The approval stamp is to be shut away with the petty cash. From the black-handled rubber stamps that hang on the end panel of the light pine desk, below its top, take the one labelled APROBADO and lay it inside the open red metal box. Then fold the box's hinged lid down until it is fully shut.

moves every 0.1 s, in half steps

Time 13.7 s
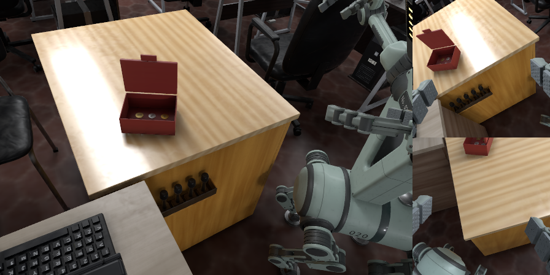C547 R597587464426561471487529595116e669611533 L566573336471549582596517524116e617616258

L500500500500500500460
L496512499501494496460
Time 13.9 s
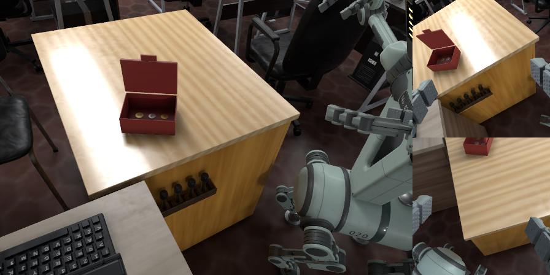C547 R597587464426561471487529595116e669611533 L566573336470549582595517525116e617616258

L490532498501486492460
L484552498503480486500
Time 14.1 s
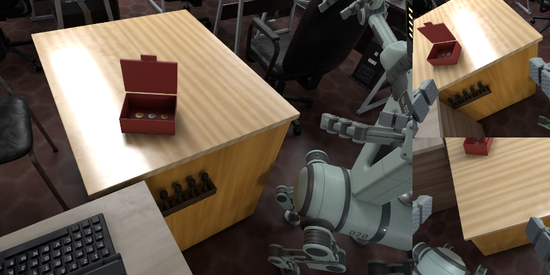C547 R597587464426561471487529595116e669611533 L565578336467550580594513531110e617619258

L480566497504474482460
L475574497507470481460
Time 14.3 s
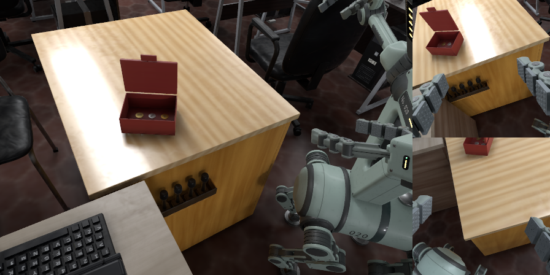C547 R597587464426561471487529595116e669611533 L563586336462550577591506541084e617626258

L473578498507468481460
L470580500507468481460
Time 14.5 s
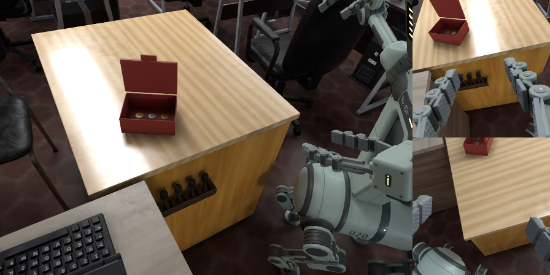C547 R597587464426561471487529595116e669611533 L559594336456551574585498552055e617634259

L468578499509468482467
L466578500511468483500e519562511
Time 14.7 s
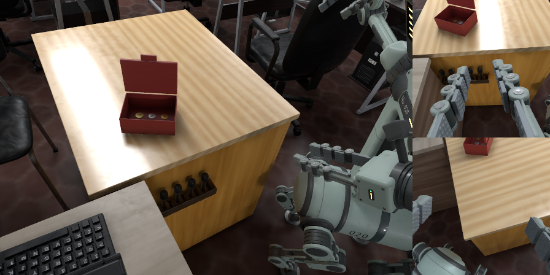C547 R597586464426561471487529595116e669611533 L556603336451551570578490562029e617642261

L463580503512468485500
L462578505512468485500
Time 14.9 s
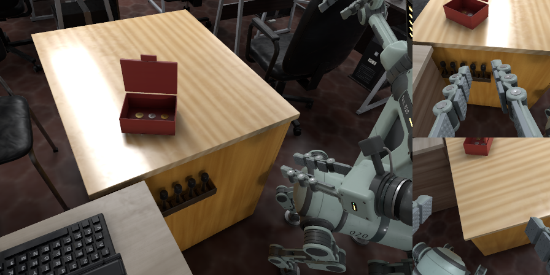C547 R597587464426561471487529595116e669611533 L551612337445551566569483570029e620649262

L459576506514470484500
L459574508516470485500
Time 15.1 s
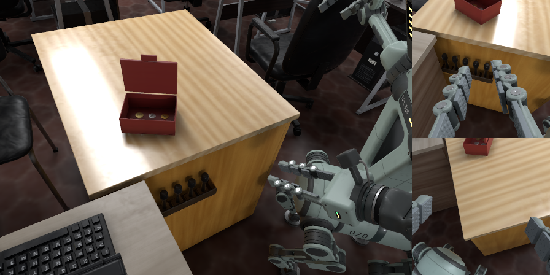C547 R597587464426561471487529595116e669611533 L547620337441551563559474576029e623655264

L456570509519472484500
L455564513521472484500
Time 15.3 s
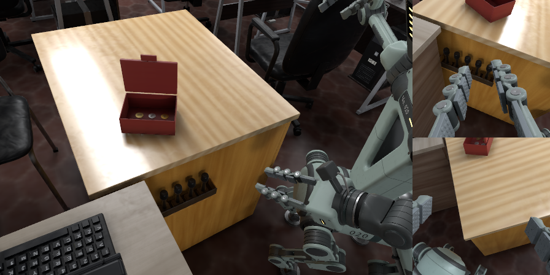C547 R597587464426561471487529595116e669611533 L542628339438550560549465580029e625659265

L454560515521472484500
L453554517520472486500
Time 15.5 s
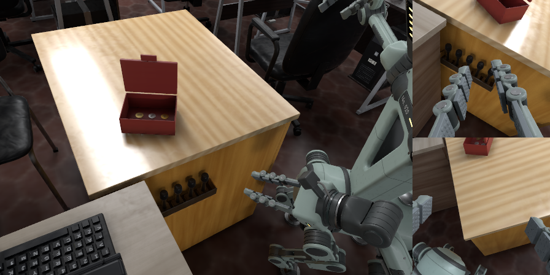C547 R597587464426561472487529595116e669611533 L537634340434549557538456581029e627661266

L453548517521474484500e501496496
L455542517521474484500e492488493
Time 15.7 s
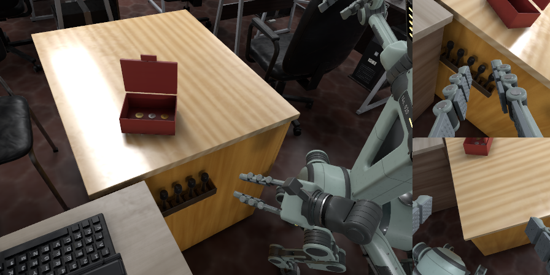C547 R597587464426561472487528595116e669611533 L532640342432549555527447581029e627661266

L455538517521474484500e483484494
L456532520522472482500
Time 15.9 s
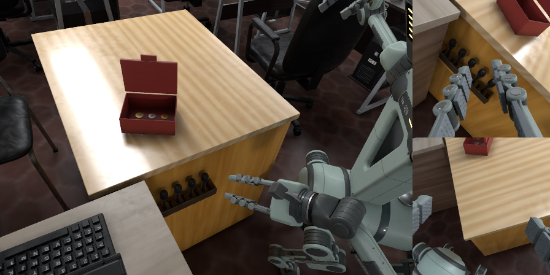C547 R597586464426561472487529595116e669611533 L527644345430549552516440578029e625659265

L458528521522472482500
L459524519521472484500
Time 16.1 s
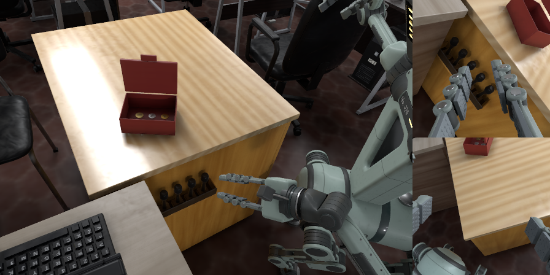C547 R597586464426561472487529595116e669611533 L522647347428550548503433574029e622656264

L460520517519472484500
L463516518517472483500
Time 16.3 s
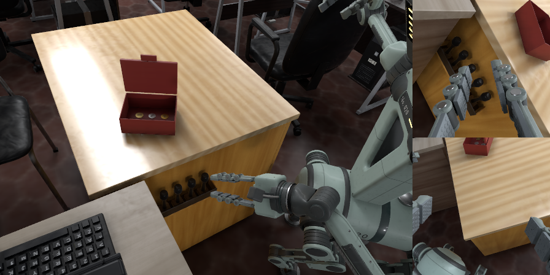C547 R597586464426561472487528595116e669611533 L519649349426551545494429570029e617653264

L463514518517472483500e446496518
L464514516518472481500
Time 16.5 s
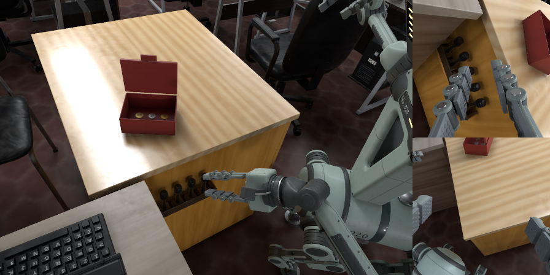C547 R597586464426561472487528595116e669611533 L514651351425554539479425563029e611652266

L468512518518470481500
L470510519517470483500
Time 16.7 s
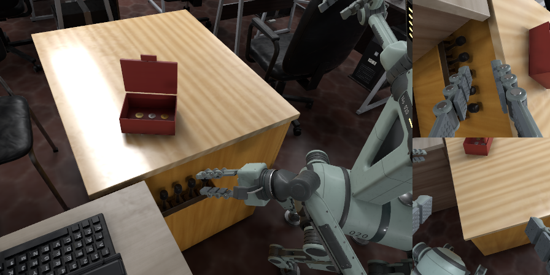C547 R597587464426561472487528595116e669611533 L511652353425557534466423554029e605655271

L470508517514470484500
L472506517514470484500
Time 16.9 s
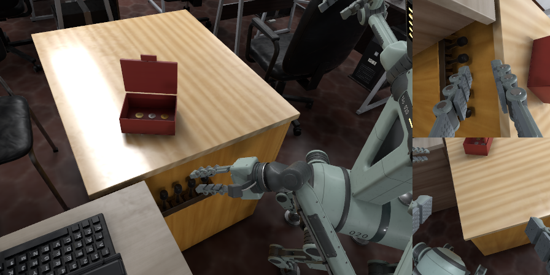C547 R597587464426561472487528595116e669611533 L508653355425560529456423546029e598659277

L474506518514470484500
L477506517513470481500
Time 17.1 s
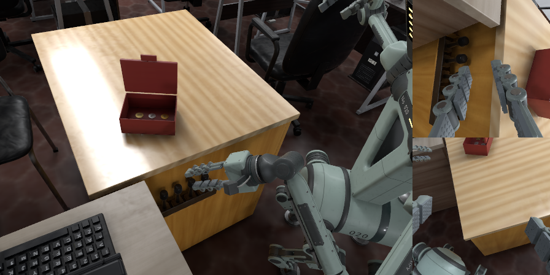C547 R597587464426561472487528595116e669611533 L505654357426563524446424536029e592662283

L477506515513468481500
L477504515513468483500
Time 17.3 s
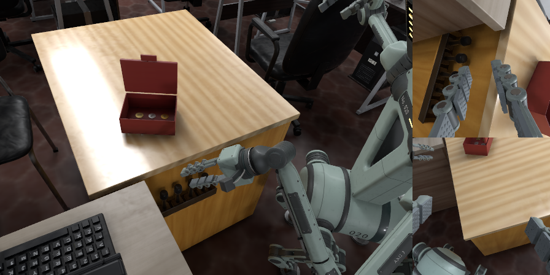C547 R597587464426561472487528595116e669611533 L502654359428567518437426525029e586663290

L479504516512468485500
L481502516512468485500e457490546
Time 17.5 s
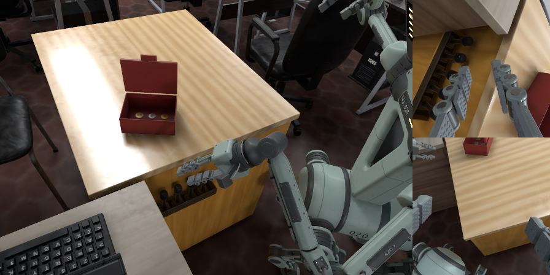C547 R597587464426561472487528595116e669611533 L500655361431571513430429513029e582664296

L481502516512468485500e459470530
L479502516512468485500e462462522
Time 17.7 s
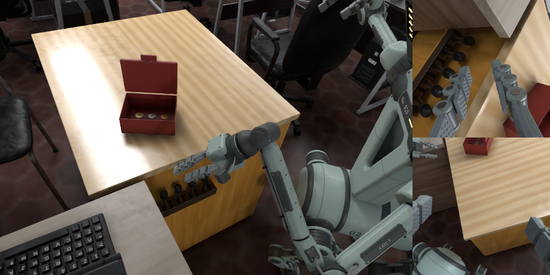C547 R597586464426561472487528595116e669611533 L498655363434574507425433501029e577661300

L482502515512468485500e464466527
L484502513512468485500e465466530
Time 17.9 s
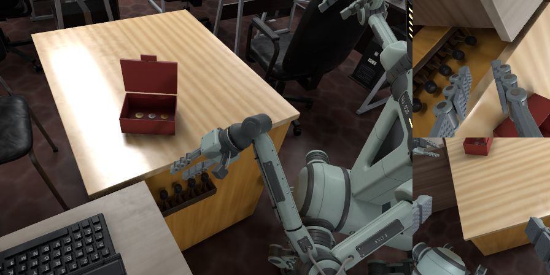C547 R597587464426561472487528595116e669611533 L496655364438578503422438489029e573657303

L484500513512468485500e469476537
L484500513511468487500e471484545
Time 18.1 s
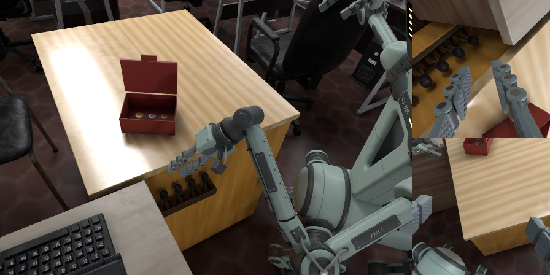C547 R597586464426561472487528595116e669611533 L494655366442581498421443476029e569654307

L484500515511468487500e473476539
L486500514509470486500e475472531
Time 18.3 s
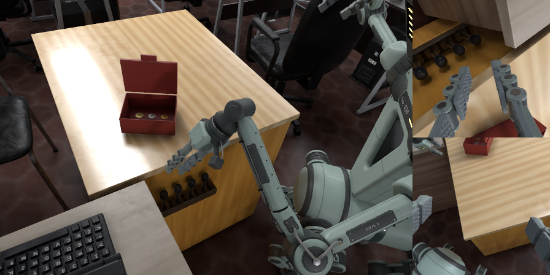C547 R597586464426561472487529595116e669611533 L492655367447584495422449465029e566652311

L489498511508474490500
L491502507507478492500
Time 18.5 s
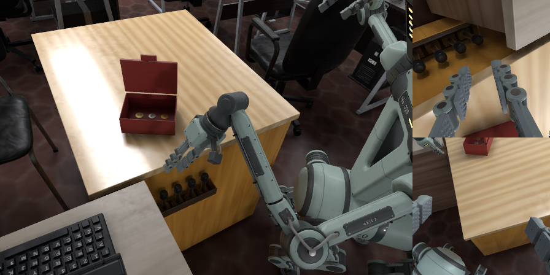C547 R597587464426561472487529595116e669611533 L491655368450586493423452458029e564649315

L493500506507484494500
L497498503503490497500
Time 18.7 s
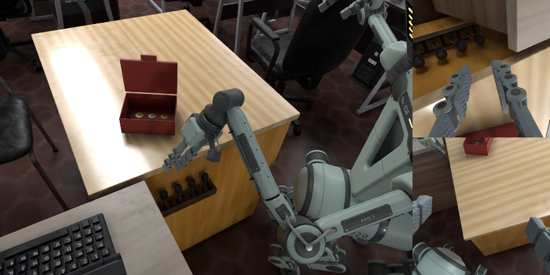C547 R597587464426561472487529595116e669611533 L491655369453588491425455451029e563649318

hold
hold
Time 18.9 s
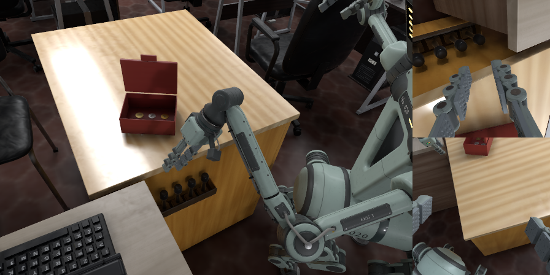C547 R597586464426561471487529595116e669611533 L490655369453588491426455450029e563649318

L501520481507508498500
L503542465517514496500
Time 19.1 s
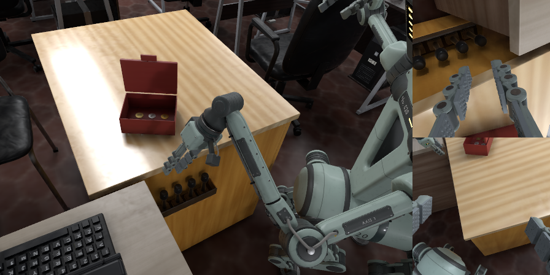C547 R597587464426561471487529595116e669611533 L491658366454589496423458451029e564650316

L515560465526516493500
L529568481533516493500
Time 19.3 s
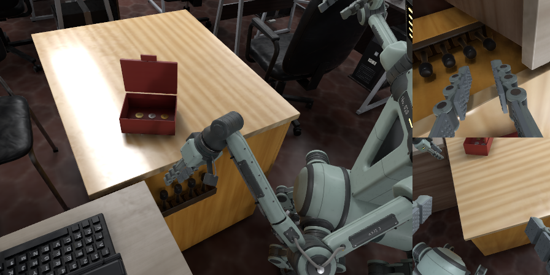C547 R597587464426561471487529595116e669611533 L493665363457590509419466452029e568655309

L539570493536512496500
L543570505536510496500
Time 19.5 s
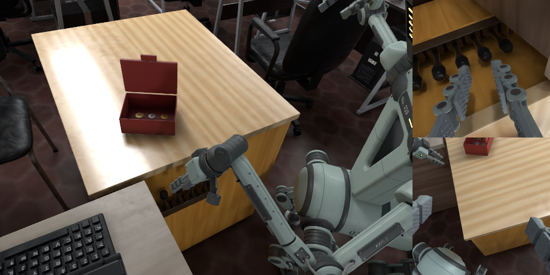C547 R597586464426561471487529595116e669611533 L497673363458588523417473451029e576662302

L544564514536508496500
L541560517537506499500
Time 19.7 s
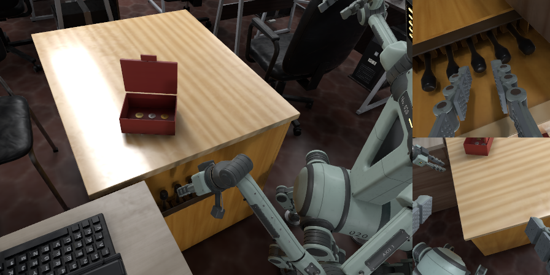C547 R597587464426561471487529595116e669611533 L502680365460584536415481450029e583668298

L536556518539504499500
L531550520536504501500
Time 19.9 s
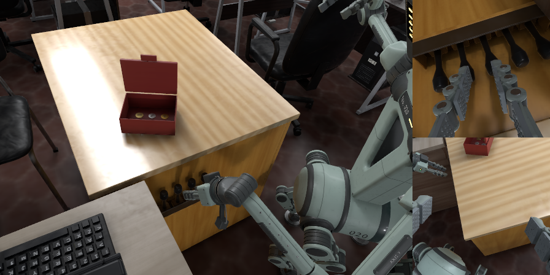C547 R597586464426561471487529595116e669611533 L506686367461578548415488449029e591673294

L525544520536504501500
L520538516533502502500
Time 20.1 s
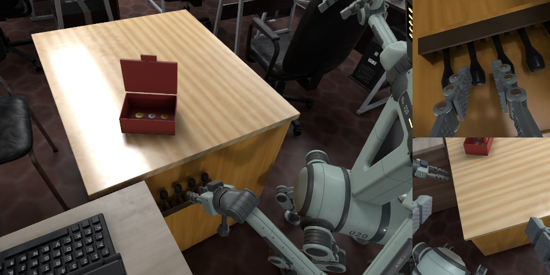C547 R597587464426561471487529595116e669611533 L508690369461571559414495449029e599678293

L511528511527500502500
L506518507518500503500
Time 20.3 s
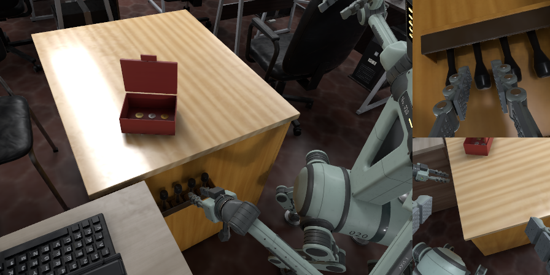C547 R597586464426561471487529595116e669611533 L509693370460564565414499449029e604682293

L503510503510500502500
L500504500
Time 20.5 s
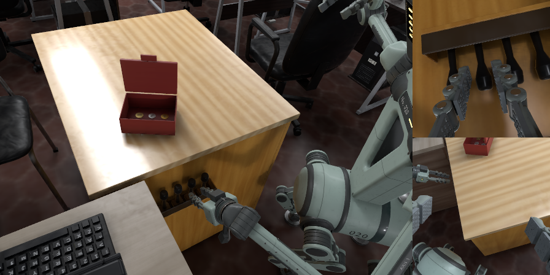C547 R597586464426561471487529595116e669611533 L510694370460562567414500449029e606684293

hold
hold
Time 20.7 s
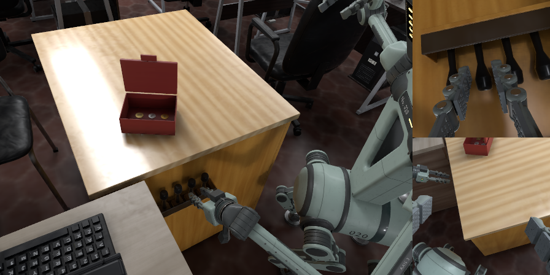C547 R597587464426561471487529595116e669611533 L509694370460562567414500449029e606684293

L492516516
L482528530
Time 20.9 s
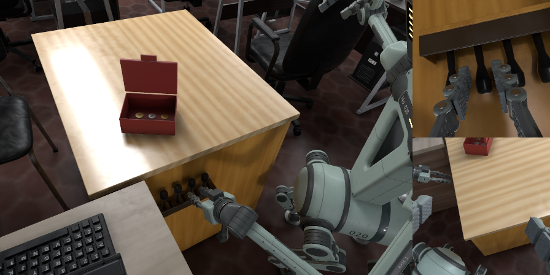C547 R597586464426561471487529595116e669611533 L508696372460563567414500449029e606684294

L481530533
L484524526500500500500
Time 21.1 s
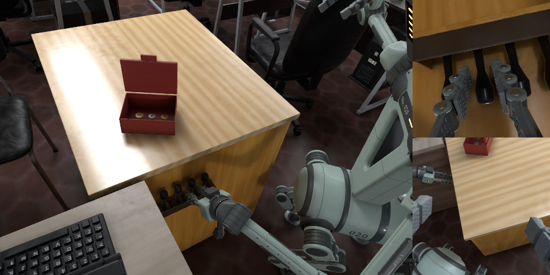C547 R597587464426561471487529595116e669611533 L506699376460562567414500449029e604685297

L486522525
L488520521
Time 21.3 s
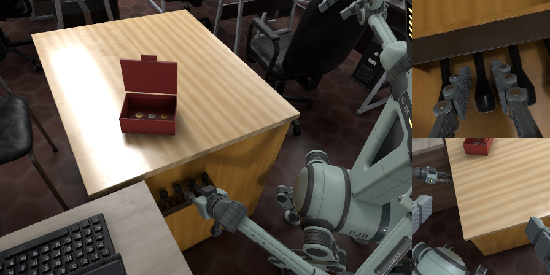C547 R597587464426561471487529595116e669611533 L505701378461562567414500449029e603686300

L493512512
hold
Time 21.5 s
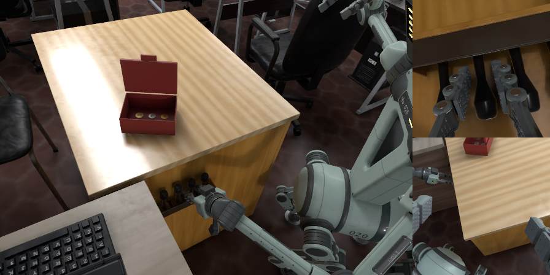C547 R597587464426561471487529595116e669611533 L504702379460563567414500449029e602687301

hold
L500500500500500500471
hold
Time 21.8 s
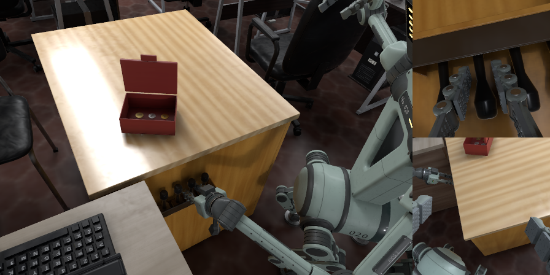C547 R597587464426561471487529595116e669611533 L504702379460563567414500449029e602687301

hold
hold
